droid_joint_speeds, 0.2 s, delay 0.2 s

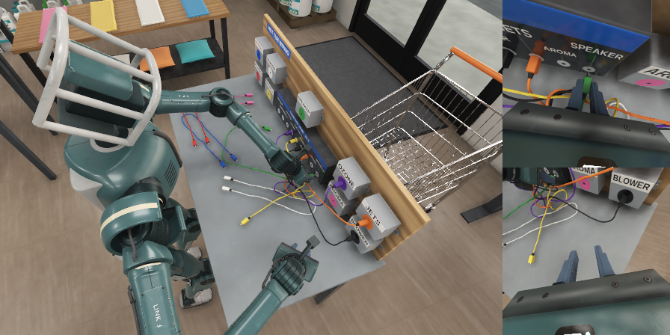R joints 111 93 -121 120 -85 42 -19, 428 -335 999, 50 41 -76, 64 -77 0, 32. L joints 78 -1 -101 65 -138 64 83, 615 -53 909, 65 0 -76, 0 -100 0, 14. Torso joints 440. Base. Camera 188 -544 1824, 20 54 -82, 94 -34 1

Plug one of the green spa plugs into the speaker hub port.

[0.00, -0.01, 0.00, -0.01, 0.00, 0.00, 0.00, 0.71, -0.02, -0.05, 0.02, -0.18, 0.03, -0.08, -0.10, 1.00, 0.000, 0.000, 0.000, 0.00]
